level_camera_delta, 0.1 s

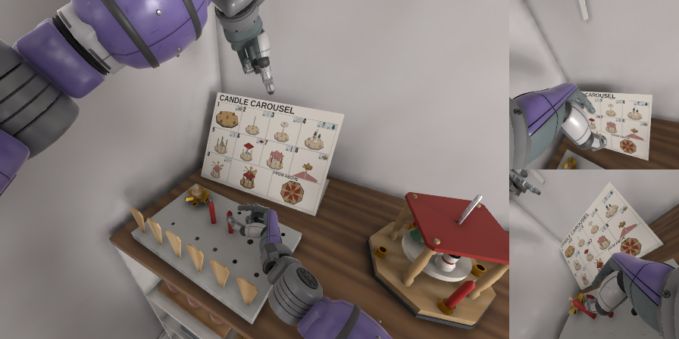R -41 409 377, -83 17 53, 54 0 84, 14, tips 15 26 124, 15 68 125, 6 43 74, -10 40 66. L 26 133 488, 32 95 4, 11 1 -99, 32, tips 15 -15 124, 15 -80 126, 6 -44 74, -10 -40 66. Base. Head 9 36. Camera 1314, 0 59 81, 100 0 0

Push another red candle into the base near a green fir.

R491513506500500500500t500500500i500499500m500500500r500500500 L500500500500500500501t500500500i500500500m500501499r500500499 B500500500
